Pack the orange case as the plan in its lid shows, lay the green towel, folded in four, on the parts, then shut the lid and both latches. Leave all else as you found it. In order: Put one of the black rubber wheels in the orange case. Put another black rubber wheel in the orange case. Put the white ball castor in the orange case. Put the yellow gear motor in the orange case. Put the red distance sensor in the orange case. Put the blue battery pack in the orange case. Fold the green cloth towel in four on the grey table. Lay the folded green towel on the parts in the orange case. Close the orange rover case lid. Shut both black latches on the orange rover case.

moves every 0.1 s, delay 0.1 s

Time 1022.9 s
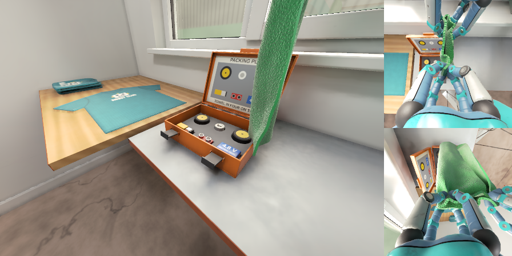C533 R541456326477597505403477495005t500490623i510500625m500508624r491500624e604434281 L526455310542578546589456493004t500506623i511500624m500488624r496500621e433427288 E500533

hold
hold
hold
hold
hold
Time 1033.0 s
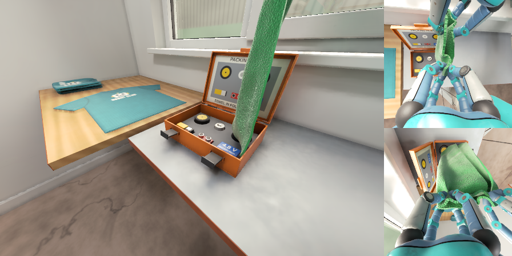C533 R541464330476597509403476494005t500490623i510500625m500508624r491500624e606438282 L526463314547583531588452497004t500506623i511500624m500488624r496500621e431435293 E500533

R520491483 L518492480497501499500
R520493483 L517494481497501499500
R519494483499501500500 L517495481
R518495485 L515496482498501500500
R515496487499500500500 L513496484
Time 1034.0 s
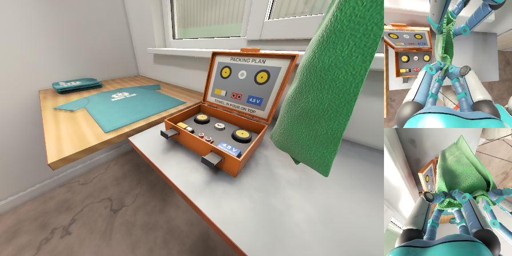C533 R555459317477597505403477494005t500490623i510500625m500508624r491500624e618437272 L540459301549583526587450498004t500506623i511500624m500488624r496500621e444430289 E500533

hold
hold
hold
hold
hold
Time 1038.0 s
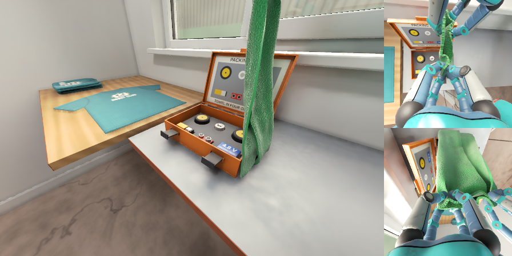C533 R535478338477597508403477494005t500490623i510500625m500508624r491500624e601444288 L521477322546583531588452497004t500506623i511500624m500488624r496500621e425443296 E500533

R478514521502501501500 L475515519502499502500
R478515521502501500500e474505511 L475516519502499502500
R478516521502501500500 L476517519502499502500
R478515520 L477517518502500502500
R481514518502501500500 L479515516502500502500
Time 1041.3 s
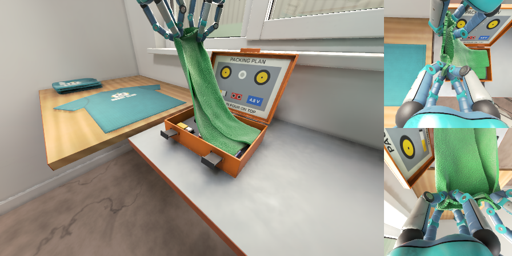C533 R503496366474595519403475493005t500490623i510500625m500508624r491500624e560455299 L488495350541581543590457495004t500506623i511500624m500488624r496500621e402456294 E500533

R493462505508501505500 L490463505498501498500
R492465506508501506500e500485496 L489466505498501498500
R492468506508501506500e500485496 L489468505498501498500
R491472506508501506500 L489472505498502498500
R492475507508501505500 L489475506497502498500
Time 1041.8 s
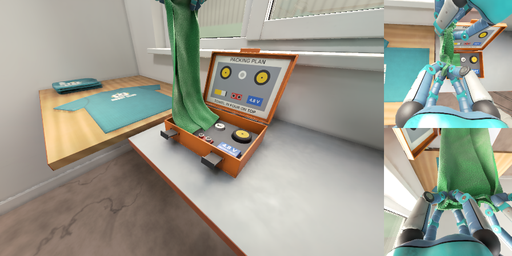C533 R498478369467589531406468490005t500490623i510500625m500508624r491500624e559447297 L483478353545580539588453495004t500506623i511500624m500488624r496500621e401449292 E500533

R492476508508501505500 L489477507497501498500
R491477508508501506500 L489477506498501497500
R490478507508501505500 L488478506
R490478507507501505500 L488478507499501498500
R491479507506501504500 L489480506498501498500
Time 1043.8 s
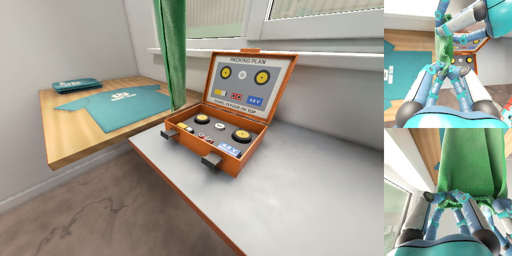C533 R490460376457577548410459484005t500490623i510500625m500508624r491500624e551442294 L475460360551579533585447495004t500506623i511500624m500488624r496500621e403444292 E500533

hold
hold
hold
hold
hold
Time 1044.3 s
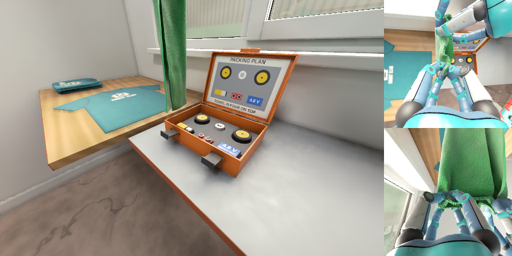C533 R490460376457577548410459485005t500490623i510500625m500508624r491500624e551442294 L475460360551579533585447495004t500506623i511500624m500488624r496500621e403444292 E500533

hold
hold
hold
hold
hold
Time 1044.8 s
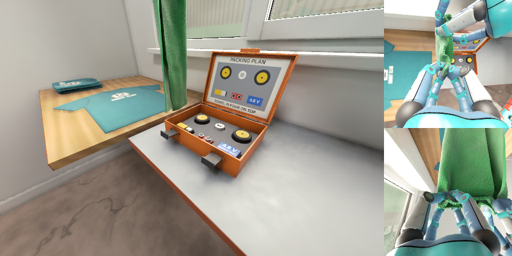C533 R490460376457577548410459485005t500490623i510500625m500508624r491500624e551442294 L475460360551579533585447495004t500506623i511500624m500488624r496500621e403444292 E500533

hold
hold
hold
hold
hold
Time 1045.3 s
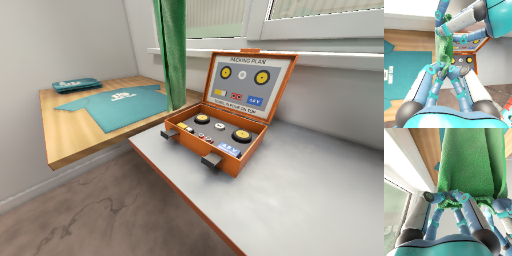C533 R490460376457577548410459485005t500490623i510500625m500508624r491500624e551442294 L475460360551579533585447495004t500506623i511500624m500488624r496500621e403444292 E500533

hold
hold
R504506499 L503507497
R508515496499500500500 L507516495
R515520492498500500500 L512521491500500501500
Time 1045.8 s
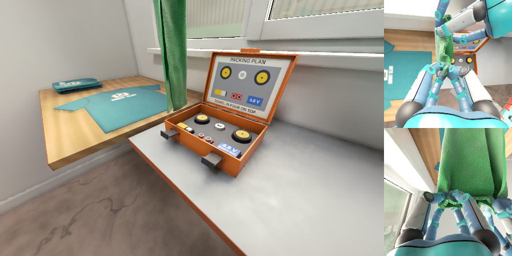C533 R490461376457577548410459484005t500490623i510500625m500508624r491500624e553442294 L475461359551579533585447495004t500506623i511500624m500488624r496500621e403445292 E500533

R519519488497500499500 L517519486
R523515482497500499500e541500501 L522516479501500501500
R527512477497500499500e544499499 L525514475501499501500
R529511475497500498500e543502497 L527512474501499501500
R529511476496500498500e538502495 L527511474500500502500
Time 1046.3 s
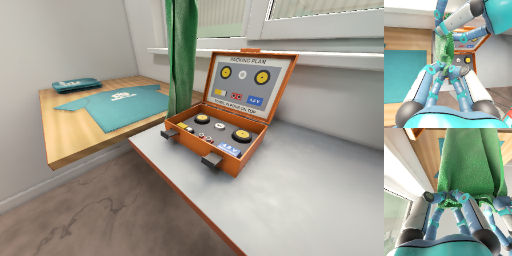C533 R500471368459580543409461486005t500490623i510500625m500508624r491500624e573444296 L485470352550579535586449495004t500506623i511500624m500488624r496500621e403447293 E500533

R529511477496500498500 L527512474500500502500
R528512476495500498500 L527512474
R528512476495500498500 L526513474501499502500
R527513478495500498500 L525514475
R525513479496500498500 L524515477501500502500
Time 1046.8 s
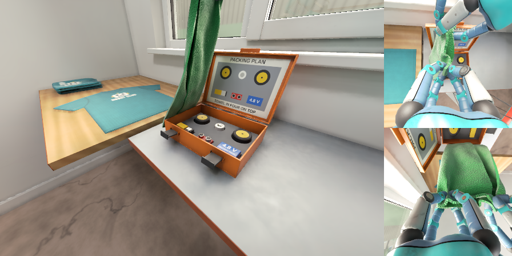C533 R515478356462585537408463488005t500490623i510500625m500508624r491500624e592446292 L500477339547580537587451495004t500506623i511500624m500488624r496500621e408446294 E500533

R524514480495500498500 L522515478501500502500
R524515480495500498500 L522516478501499502500
R523515480495500497500e522502489 L521516478501499502500e518497502
R523515481495500497500e521501488 L520516478
R521514482495500498500 L519515480501500501500
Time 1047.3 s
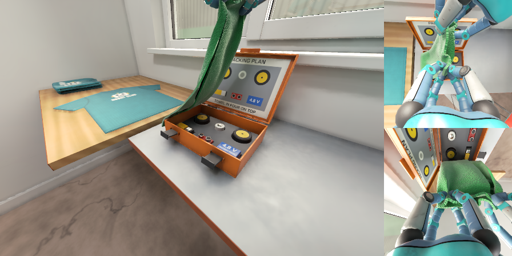C533 R527486345465589530406467490005t500490623i510500625m500508624r491500623e604448287 L512485329544581539589454495004t500506623i511500624m500488624r496500621e417445296 E500533

R519513484496500498500 L517515482501499502500
R517512486496500498500 L515514484501499502500
R515511487496500498500 L513512484501500502500
R514511487496500498500 L512512484501500502500
R515511487496500498500 L513512484
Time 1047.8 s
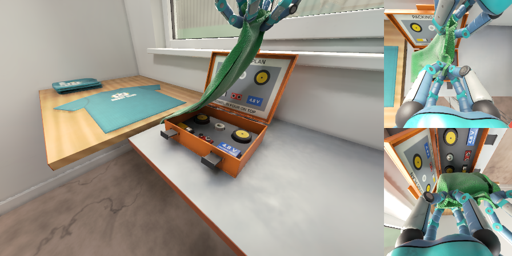C533 R536494337469592523405470492005t500490623i510500625m500508624r491500623e612450283 L521493321542581541590456495004t500506623i511500624m500488624r496500621e427446297 E500533

R516511487496500498500 L514512485500499502500
R515511487496500498500 L513512485
R515511487497500498500 L512512485501500501500
R514510488498500499500 L511512486501500501500
R512509490498500499500 L510510487
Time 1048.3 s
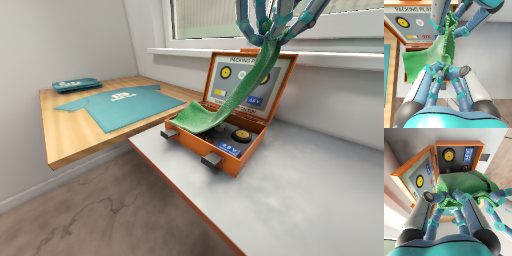C533 R544500330472595516404473493005t500490623i510500625m500508624r491500623e618452279 L529500314540581543591458495004t500506623i511500624m500488624r496500621e436448297 E500533

R507505494 L506506491
R503501497
hold
hold
hold
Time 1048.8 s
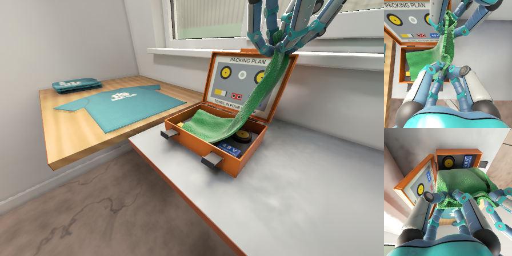C533 R546503327473595515404473493005t500490623i510500625m500508624r491500623e620453277 L532502311540581543591458495004t500506623i511500624m500488624r496500621e440449297 E500533

hold
hold
hold
hold
hold
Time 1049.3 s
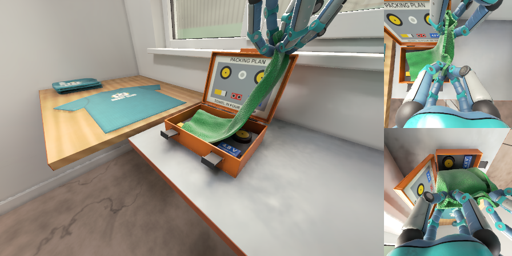C533 R547503327473595515404473493005t500490623i510500625m500508624r491500623e620453277 L532503311540581543591458495004t500506623i511500624m500488624r496500621e440449297 E500533

R495507503 L493508501499499501500
R488516507499499499500 L487517504498499501500
R482524512499498498500 L481524509497499500500
R477527515499498498500e477511521 L478528512497499500500
R474528518499498498500e470512524 L475528515496499500500
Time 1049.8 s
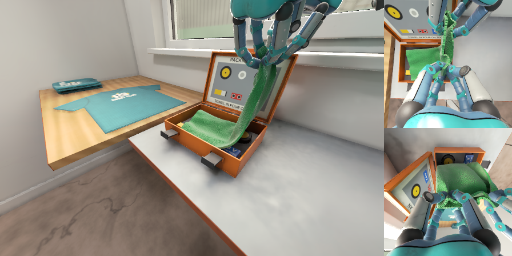C533 R542510330474596513404475492005t500490623i510500625m500508624r491500623e616456282 L527509314539582542591458497004t500506623i511500624m500488624r496500621e435453299 E500533

R472527521499498498500 L473527517496499500500
R471527523498498497500 L471527519496498500500
R471527523498497497500 L472527520496498500500
R472527523499497497500 L473527519495499500500e476514499
R473526522499497497500 L474527518495499499500
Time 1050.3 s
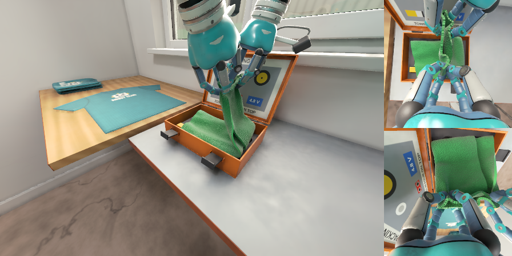C533 R527525341478597508403479488005t500490623i510500625m500508624r491500623e597464294 L514524324539584538591458502004t500506623i511500624m500488624r496500621e422463300 E500533

R474526521499497497500 L475527518496498499500
R476528520498497497500 L476528516496498500500
R478526519499498498500 L480525515496498500500
R481524517499498498500 L482524513496498500500
R485521513499498498500 L485523509496499500500
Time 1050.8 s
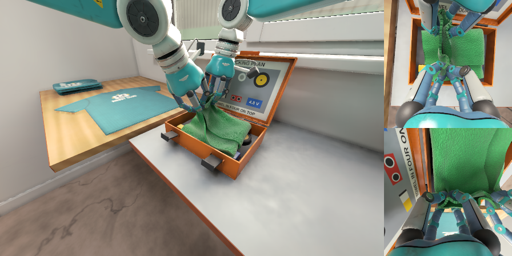C533 R513542352482598504403483482005t500490623i510500625m500508624r491500623e574476300 L502540334539586532590457507004t500506623i511500624m500488624r496500621e414472299 E500533

R488520510499498498500 L488521507496499500500
R491518508500498498500 L491518505497499500500
R493515507500498498500e472513495 L494516503497499500500
R496508504 L496510501e501506501
hold
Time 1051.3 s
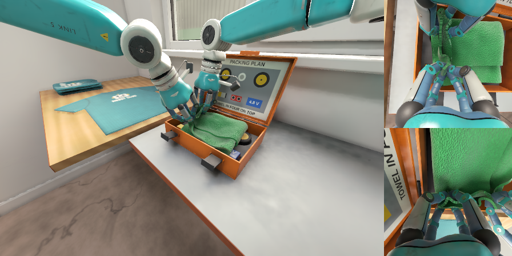C533 R507552357486599500403486478005t500490623i510500625m500508624r491500623e555483299 L496550339539588528589457512004t500506623i511500624m500488624r496500621e412478299 E500533

R501497501
hold
hold
R501499501502501501500i461500464m500464467r536500468 L499500498t500470474i457500457m500542458r535500464
R500498501502501502500t500518487i470500476m500473478r526500479 L498500498t500480483i466500471m500533472r526500477
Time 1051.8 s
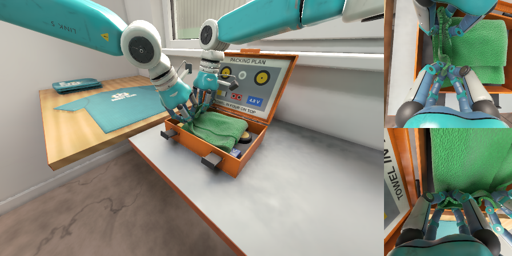C533 R506552358486599500403487478005t500490623i510500625m500508624r491500623e553483298 L496550339539588528589457512004t500506623i511500624m500488624r496500621e412478299 E500533

R499497502502500503500t500500497i493500492m500496494r504500494 L497500500t500501495i491500491m500509491r502500495
R499497503502500503500t500487500i512500497m500514499r486500499 L496500501t500517500i511500499m500490499r482500502
R499497503503501502500t500485501i514500498m500517500r484500500 L496499501t500519501i514500499m500487499r479500503
R498497501503501502500t500486501i514500499m500517501r484500500 L497499501t500519502i514500500m500487500r477500504
R497497500502500503500t500494500i508500500m500509500r491500500 L497499502t500508501i508500500m500492500r488500502
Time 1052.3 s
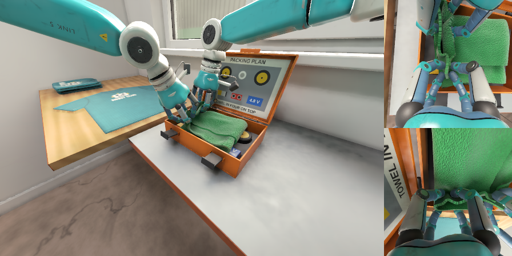C533 R506551359482598504404484478024t500480623i518500622m500517622r482500622e556483299 L494550340539588528589457512024t500519622i518500623m500482623r484500622e411478298 E500533

R498498501502500503500t500499499i502500500m500503500r498500500 L497499502t500501500i502500500m500498500r497500500
R498498501502500503500t500502500m500499500 L497498502t500498500
R498497501502500502500t500506498i492500498m500491498r508500498 L497498501t500498500r502500500
R498497500502500502500t500512496i485500494m500483494r516500494 L497498501
R497496500502500502500t500514494i481500491m500480491r519500491 L497498502
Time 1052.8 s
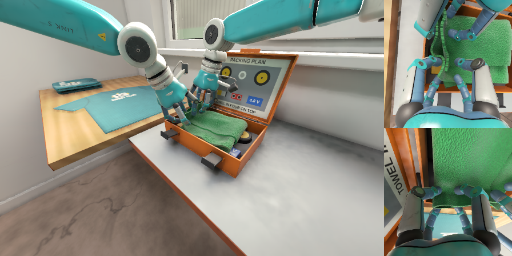C533 R505551360478597508405480478035t500476623i524500622m500524622r476500622e559483299 L493550341539588528589457512037t500525623i525500623m500475623r474500623e410478298 E500533

R497490502501500502500t500508497i489500496m500489495r511500496 L494493504
R496482502t500501501i498500501m500498501r501500501 L490486505
R497473499t500498502i501500502m500501502r497500503 L487476503
R501467494t500498502i502500502m500502502r497500503 L485469500
R509464484499500497500m500502501r497500502 L479465499498500503500
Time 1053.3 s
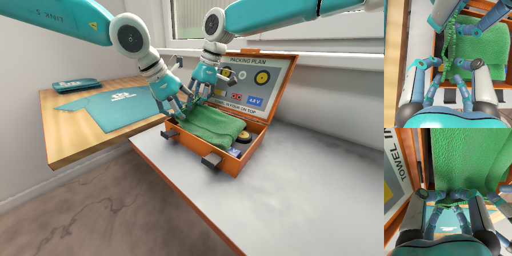C533 R503544361476597510405478477015t500484620i514500620m500513620r487500619e561480300 L488545343539588528589457512036t500525623i525500623m500475623r475500623e406474297 E500533

R517465473498500495500t500499501i502500501m500502501e533471502 L472466501496500507500
R523471466497500493500i502500501m500502501r498500501e537470498 L467471505494500510500
R526476462497500492500t500499501i502500501m500502501r498500501 L467478507492500512500
R526478461496500492500i502500501r498500501 L474484507493500511500
R526479461496500492500r498500501 L482489504495500508500
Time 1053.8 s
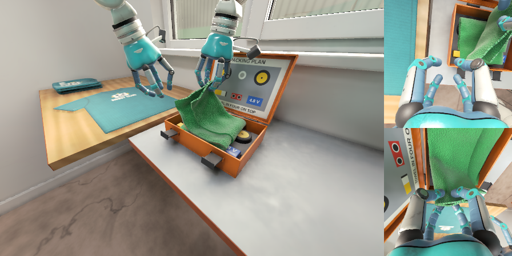C533 R512528347485599507403487478021t500482622i517500622m500516622r483500622e578465300 L473530345527594520594470515036t500525623i525500623m500475623r475500623e400463295 E500533

R525480463496500492500m500501501 L491494501
R523482466497500493500t500493500i507500501m500508501r493500501
R518486473497500494500e514484493
R512490482498500496500i505500501
R505494491
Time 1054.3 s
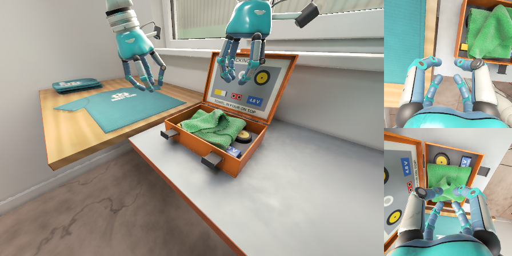C533 R525518329498600502402498478032t500477623i523500623m500522623r478500623e591455296 L468527346520597515596478516036t500525623i525500623m500475623r475500623e401461295 E500533

hold
hold
hold
hold
hold
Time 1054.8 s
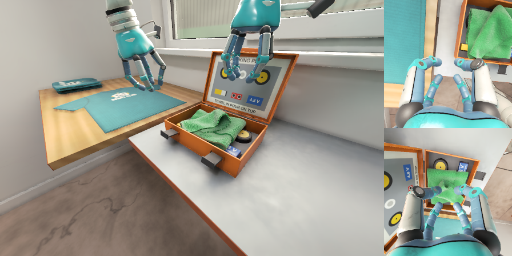C533 R527517327500600501402500478036t500475623i524500623m500525623r475500623e592454295 L468527346520597515596478517036t500525623i525500623m500475623r475500623e401461295 E500533

hold
R500499499500499500500t500499501i502500500m500502500r498500500
R500501501500492500500t500490501i510500500m500510500r490500500
R499503502500482499500t500484500i517500500m500517500r483500500
R497507504500470499500t500486500
R496510506500461500500m500509500
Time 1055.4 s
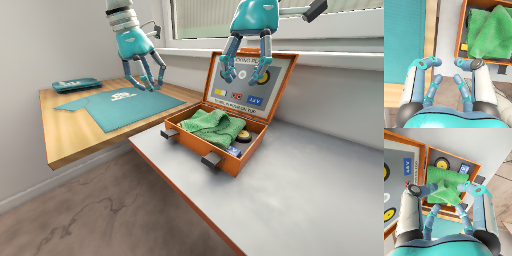C533 R526518328500600500408500461059t500463623i535500623m500536623r464500623e591455295 L468527346520597515596478516036t500525623i525500623m500475623r475500623e401461295 E500533

R496511507500456500500e494512504
R496511507500454500500e492509504
R495512506500453500500e494510503
R496512507501452500500e494510503
R496511507501453500500
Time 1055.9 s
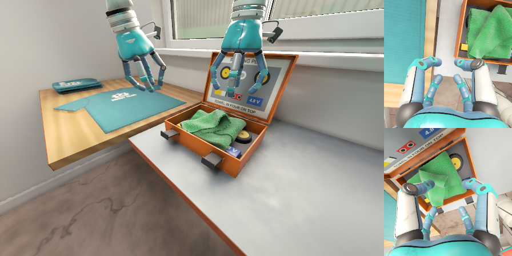C533 R524526332499600500468499405069t500459623i541500623m500541623r458500623e588461297 L468527346520597515596478517036t500525623i525500623m500475623r475500623e401461295 E500533

R495511507500453500500
R495511507500453500500
R496512507501454500500
R497511505501457500500e493506502
R497510504500463500500e493507502
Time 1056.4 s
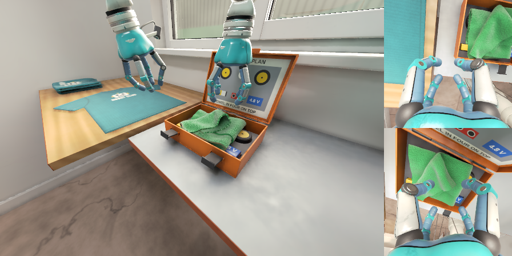C533 R522533336499600500551500414069t500459623i541500623m500541623r458500623e584468299 L468527346520597515596478516036t500525623i525500623m500475623r475500623e401461295 E500533

R498513503500477500500e495508501
R499519502500490500500e495511501
R499521502e495513501
R499523500
R500520500
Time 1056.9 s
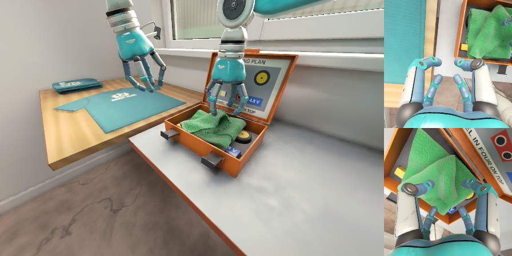C533 R521543338499600499574500432069t500459623i541500623m500541623r458500623e581473299 L468527346520597515596478516036t500525623i525500623m500475623r475500623e401461295 E500533

R500516500501500500500
R500509499
Rt500504500i496500500m500496500r504500500
Rt500505500i495500500m500495500r505500500
Rt500505500i495500500m500495500r505500500
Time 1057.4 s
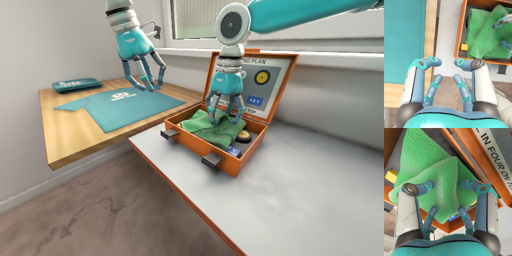C533 R521549338500600500574500433066t500460623i540500623m500540623r460500623e580477299 L468527346520597515596478516036t500525623i525500623m500475623r475500623e401461295 E500533

Rt500505500i495500500m500495500r505500500
Rt500506500i495500500m500495500r505500500
Rt500506500i495500500m500495500r505500500
Rt500506500i495500500m500495500r505500500
Rt500506500i495500500m500495500r505500500
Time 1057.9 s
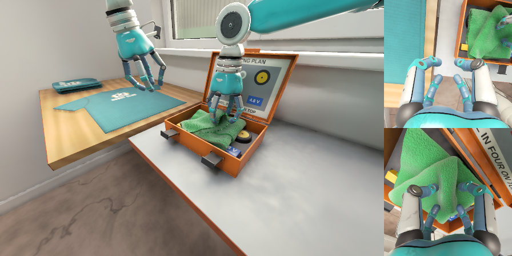C533 R521549338499600500574500433050t500469623i533500623m500533623r467500623e580477299 L468527346520597515596478517036t500525623i525500623m500475623r475500623e401461295 E500533

Rt500506500i495500500m500495500r505500500
Rt500506500i495500500m500495500r505500500
Rt500506500i495500500m500495500r505500500
Rt500506500i495500500m500495500r505500500
Rt500506500i495500500m500495500r505500500
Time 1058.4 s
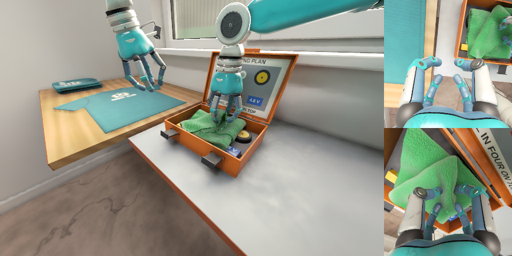C533 R521549338499600500574500432034t500478623i526500623m500526623r474500623e580477299 L468527346520597515596478517036t500525623i525500623m500475623r475500623e401461295 E500533

Rt500506500i494500500m500495500r505500500
Rt500506500i494500500m500495500r505500500
Rt500506500i494500500m500495500r506500500
Rt500506500i494500500m500494500r506500500
Rt500506500i494500500m500494500r506500500
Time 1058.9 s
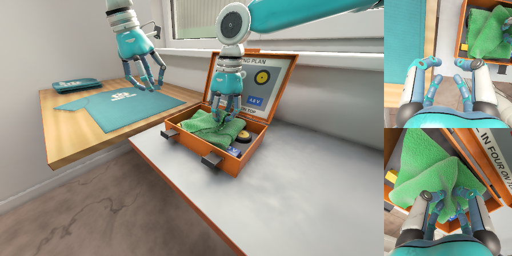C533 R521549338499600500574500432018t500487624i518500624m500519623r481500624e580477299 L468527346520597515596478516036t500525623i525500623m500475623r475500623e401461295 E500533

Rt500506500i494500500m500494500r506500500
Rt500506499i494500499m500494499r506500499
Rt500507499i493500499m500494499r506500499
Rt500506499i492500499m500494500r506500500
Rt500503498i491500498m500494499r505500500
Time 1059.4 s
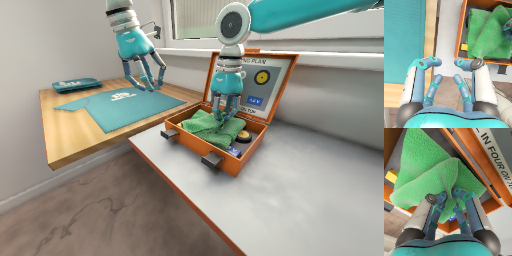C533 R521549338499600500574500432008t500491626i514500625m500513624r488500623e580477299 L468527346520597515596478516036t500525623i525500623m500475623r475500623e401461295 E500533

Ri496500498m500492499r507500500
Rm500491498r508500498
Rm500495498r510500500
Rt500510495i485500493m500487493r514500494
Rt500520488i471500482m500472481r527500480
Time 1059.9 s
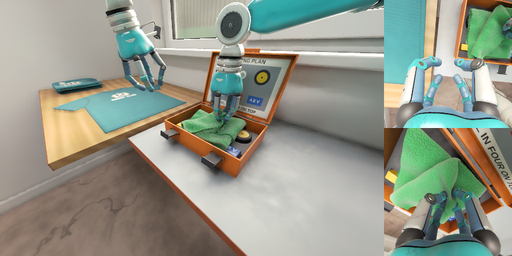C533 R521549338499600500574500432008t500491625i515500625m500512626r491500627e580477299 L468527346520597515596478516036t500525623i525500623m500475623r475500623e401461295 E500533

Rt500528479i460500468m500461467r537500464
Rt500529477i459500464m500460463r538500461
hold
Ri460500465m500461465r537500463
hold
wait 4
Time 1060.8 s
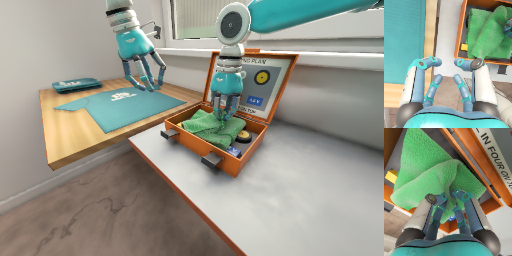C533 R520549338499600500574500433003t500494623i512500624m500510624r493500625e580477299 L468527346520597515596478516036t500525623i525500623m500475623r475500623e401461295 E500533

hold
hold
hold
hold
hold
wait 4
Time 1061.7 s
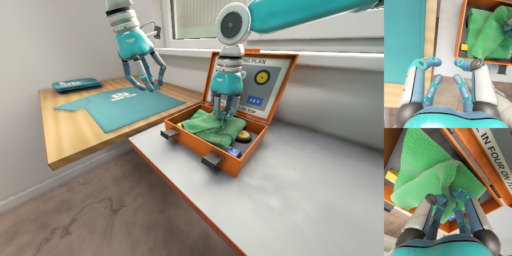C533 R521549338499600500574500432003t500494623i512500624m500510624r494500625e580477299 L468527346520597515596478516036t500525623i525500623m500475623r475500623e401461295 E500533

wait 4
R496490501500513500500
R493482503500527500500
R490476505500536500500
R489474505500540501500e490487502
R489476507500542502500e491488501
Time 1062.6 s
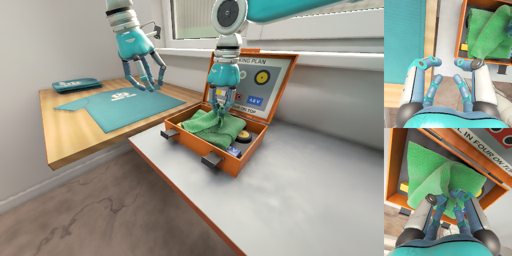C533 R518543339500600500547500412002t500495623i513500624m500510624r493500625e577474300 L468527346520597515596478516036t500525623i525500623m500475623r475500623e401461295 E500533

R489480508501544503500e491489501
R490484509501546505500
R491487510500547507500
R492489511499547509500
R492490511499547509500t500525479
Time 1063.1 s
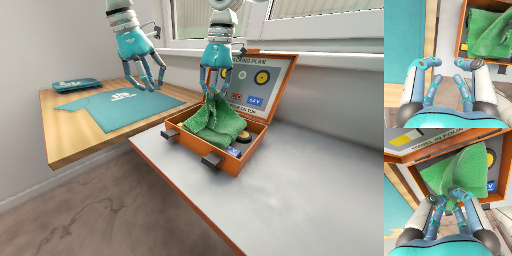C533 R512533344493600503467500406001t500496623i513500624m500510624r493500625e574470300 L468527346520597515596478517036t500525623i525500623m500475623r475500623e401461295 E500533

R493491510498542508500e499496500
R494492508498533507500
R496494504499519504500
R499497501499507501500
hold
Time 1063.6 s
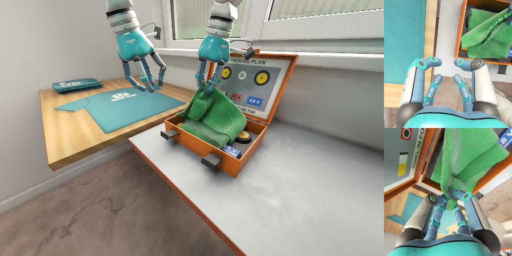C533 R508530349484598507417490445000t500496623i513500625m500510623r493500625e574469300 L468528346520597515596478516036t500525623i525500623m500475623r475500623e401461295 E500533

hold
hold
R500499499
hold
hold
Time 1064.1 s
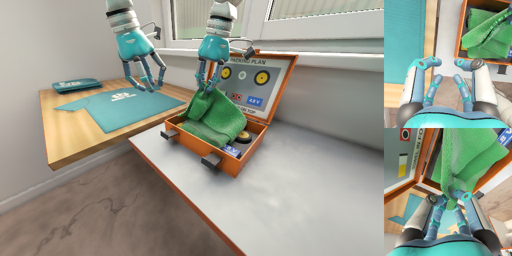C533 R508530350484598507416490446000t500496623i513500625m500510623r493500625e573469300 L468528346520597515596478516036t500525623i525500623m500475623r475500623e401461295 E500533

hold
hold
R506493495
R513488491
R520484489
